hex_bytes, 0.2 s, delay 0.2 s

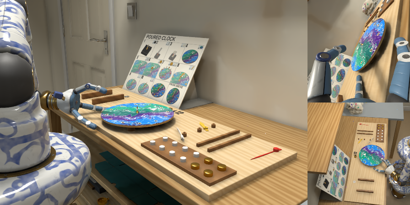R -174 286 975, 99 3 -15, -3 100 0, 131, tips 0 -44 151, 79 50 141, -71 43 145. Base. Camera 355, 0 28 96, 100 1 0

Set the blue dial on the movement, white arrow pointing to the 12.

7F178E7527B588282F3278008307F779F7C77F985F7C7801800800800
